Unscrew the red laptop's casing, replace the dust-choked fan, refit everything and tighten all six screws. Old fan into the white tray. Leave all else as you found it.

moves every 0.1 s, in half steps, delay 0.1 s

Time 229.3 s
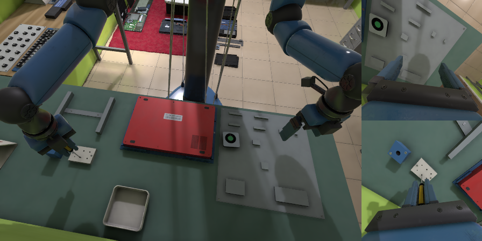C559 R421637303500600500571500571018e450562376 L594626313500600500599500515094e583582391

R500502500
hold
hold
R499498502
R499496502
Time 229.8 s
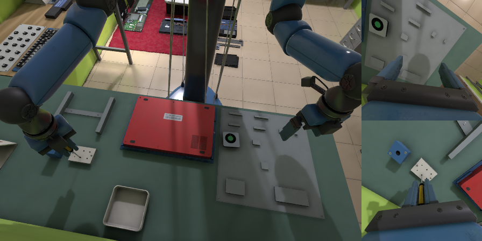C559 R421637303500600500571500571018e450562376 L595626313500600500599500515094e583582391

R500494500
hold
hold
hold
R499500502
R499502502
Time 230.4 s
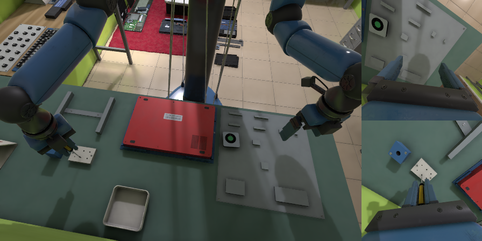C559 R421636303499600500571500571018e450562376 L594626313500600500599500515094e583582391

R500504500
R500504500
hold
hold
R500498500
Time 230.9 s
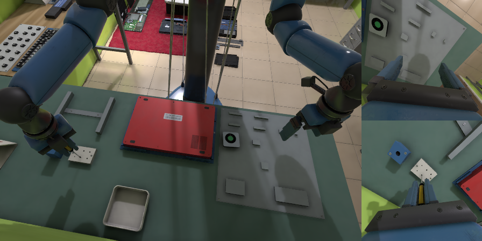C559 R421637303500600500571500571018e450562376 L595626313500600500599500515094e583582391

R500496500
R500494500
hold
R502498501
hold
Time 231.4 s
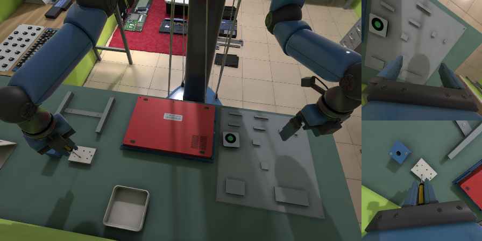C559 R421636303499600500571500571018e450563376 L594626313500600500599500515094e583582391

R500502500
hold
R500502500
R500502500
hold
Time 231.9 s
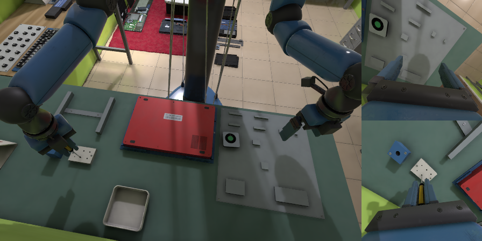C559 R421637303500600500571500571018e450562376 L594626313500600500599500515094e583582391

R500500500
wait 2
R500502500
R500504500
R500504500
hold
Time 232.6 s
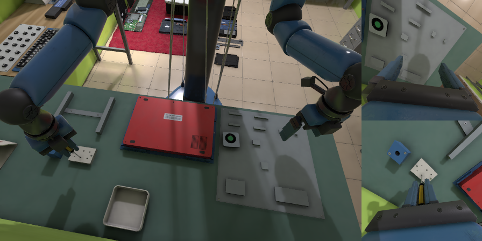C559 R421638303500600500571500571018e450562375 L594626313500600500599500515094e583582391

R504500501
R505500504
R507498505
R506498507
R505494504
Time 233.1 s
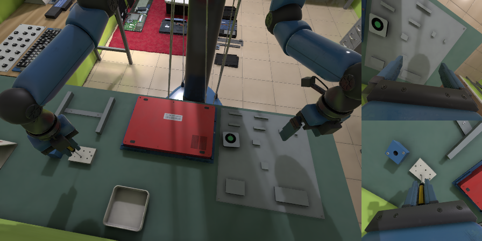C559 R422638303499600500571501571018e451563376 L594626313500600500599500515094e583582391

R505488504
R505478504
R505476504
R503484503
hold
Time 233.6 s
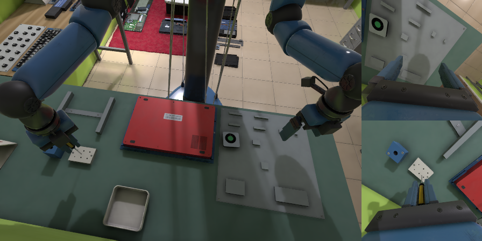C559 R423634305499600500571501571018e452565379 L594626313500600500599500515094e583582391

hold
R500500500
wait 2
R510482508500524500500
R523468518500550500500
R539474531500566500500
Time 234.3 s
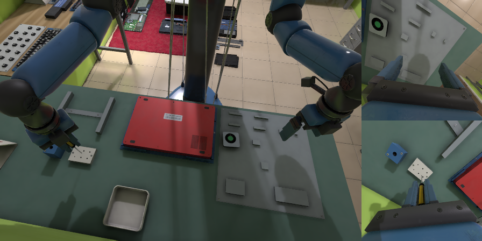C559 R425631306499600500579501561018e454568381 L594626313500600500599500515094e583582391

R553488541501574498500
R561498546501578498500
R563500547500578500500
R561500546500576500500
R561500546501576498500
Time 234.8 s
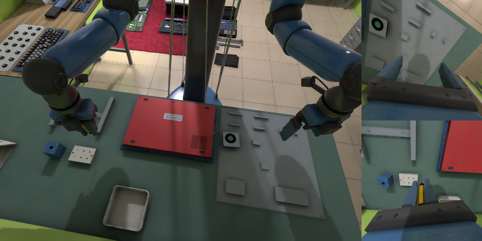C559 R440629317499600499600501494018e463577396 L594626313500600500599500515094e583582391

R561502546501578498500
R561502546501578498500
R561500548501578498500
R561500546500578500500
R563500547500576500500
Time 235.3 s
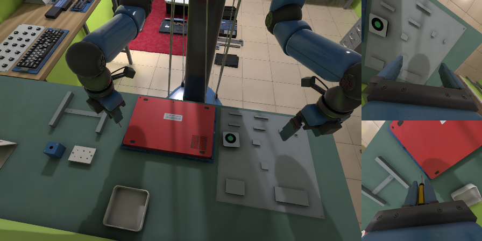C559 R457629330500600499570500428018e470583410 L594626313500600500599500515094e583582390

R561500546501576498500
R561500546501578498500
R561500546501578498500
R561500546500578500500
R561500546500578500500
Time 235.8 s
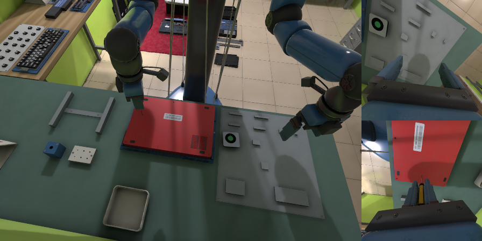C559 R474629343500600500504500400018e473585423 L594626313500600500599500515094e583582390

R561500546501578498500
R561500546501578498500
R561504546500578500500
R558506545500576500500
R549508539501564498500
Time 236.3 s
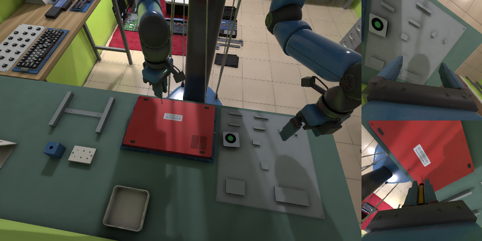C559 R491629356499600500435499424018e473586433 L594626313500600500599500515094e583582391

R539508531501550498500
R522504515501528498500
R507502505501510498500
R500500500
hold
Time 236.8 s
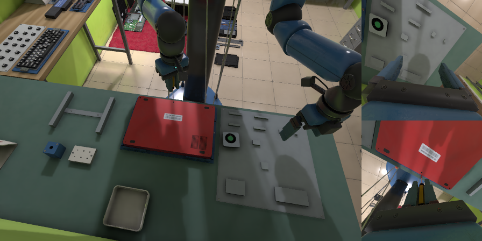C559 R498631361500600500415500447018e472586435 L595626313500600500599500515094e583582391

hold
hold
R501508498
R502518494
R501516496
R500512500
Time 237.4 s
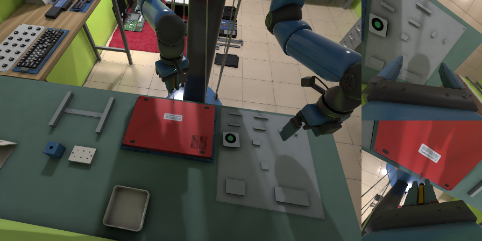C559 R498633360500600500415501447018e472586435 L594626313500600500599500515094e583582391

R500508500
R500506500
R500506500
hold
R499504502
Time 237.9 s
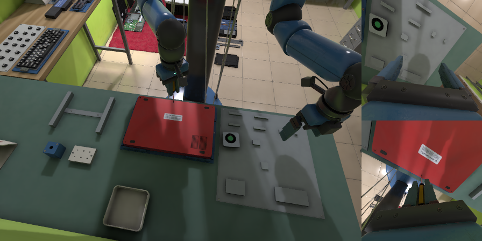C559 R498635360501600500415501447018e472586435 L594626313500600500599500515094e583582391

hold
hold
R500504500499456502500
R500504500499414502500
R500504500500400500500
R500504500500396500500
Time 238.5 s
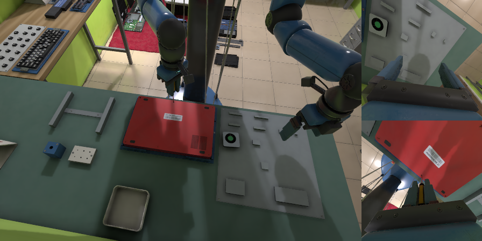C559 R498635360500600499443499418018e472586435 L595626313500600500599500515094e583582391

R500504500500396500500
R499504502502396501500
R499504502502398501500
R500504500500398500500
R500504500500396500500
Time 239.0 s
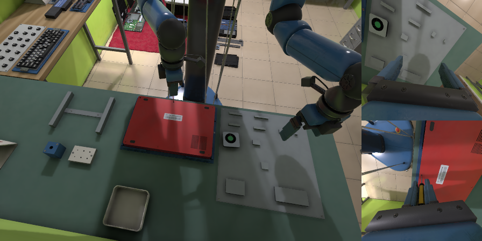C559 R498635360500600500527500404018e472586435 L595626313500600500599500515094e583582391

R500504500500396500500
R500504500500396500500
R500504500502398501500
R500504500502398501500
R500504500500396500500
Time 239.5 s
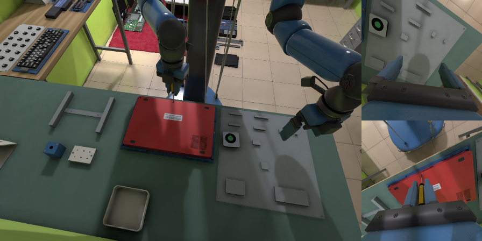C559 R498635360500600500597500478018e472586435 L595626313500600500599500515094e583582391

R499504502500396500500
R499504502499398502500
R499504502499398502500
R500504500500398500500
R500504500502398501500
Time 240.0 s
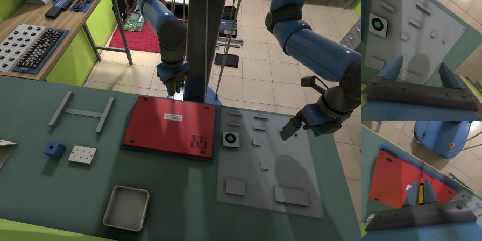C559 R498635360500600499579500561018e472586435 L595626313500600500599500515094e583582391

R499504502499398502500
R499504502500396500500
R499504502500396500500
R499504502499398502500
R499504502499398502500
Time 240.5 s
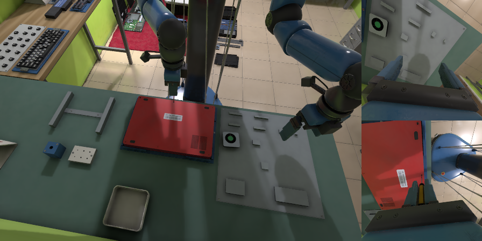C559 R499635360500600500494500600018e472586435 L595626313500600500599500515094e583582391

R500504500500396500500
R498504499500396500500
R498504499500398500500
R500504500500398500500
R500504500499396502500
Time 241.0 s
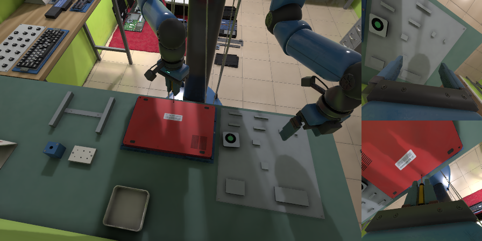C559 R498635360500600500410500543018e472586435 L594626313500600500599500515094e583582391

R500504500500404500500
R498504499500440500500
hold
R500504500
hold
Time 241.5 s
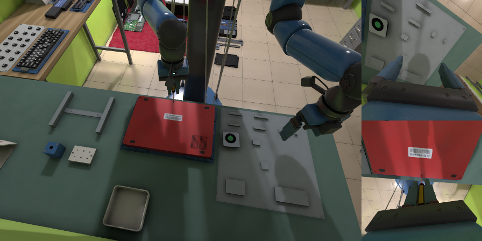C559 R498635360500600500401500488018e472586435 L595626313500600500599500515094e583582391

hold
R500498500
R500494500500508500500
R500494500500546500500
R500498500500586500500
R500500500498604499500
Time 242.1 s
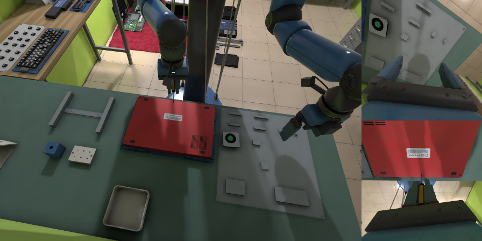C559 R498634360500600500401500513018e472586435 L594626313500600500599500515094e583582390

R502500501498608499500
R502498501500610500500
R500498500500610500500
R501500498500608500500
R500500500500608500500
